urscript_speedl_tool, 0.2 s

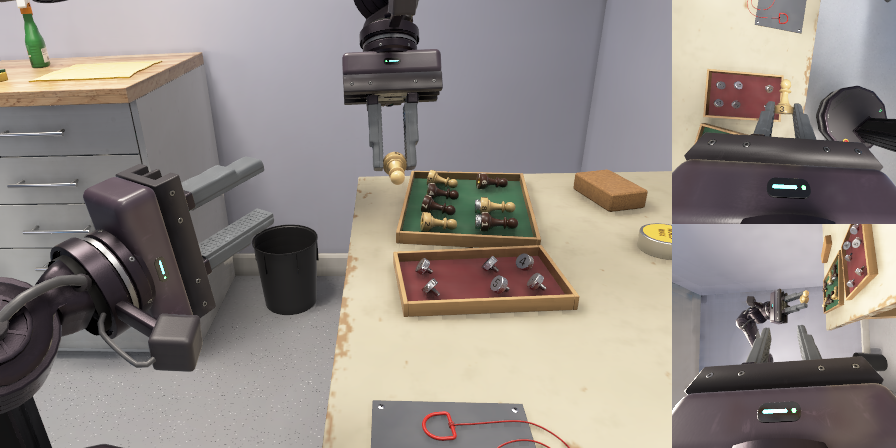R -79 165 410, 62 -10 78, 6 100 8, 38. L 57 200 590, -1 85 -52, -100 -1 1, 26. Camera 350, -2 43 90, 100 5 0

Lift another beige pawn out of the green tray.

speedl(in_tool([0.000, -0.017, 0.002, -0.22, 0.00, 0.01]), a=5) # right
rq_move(168) # right
speedl(in_tool([0.218, 0.142, 0.036, -0.59, 0.09, 0.94]), a=5) # left
rq_move(255) # left
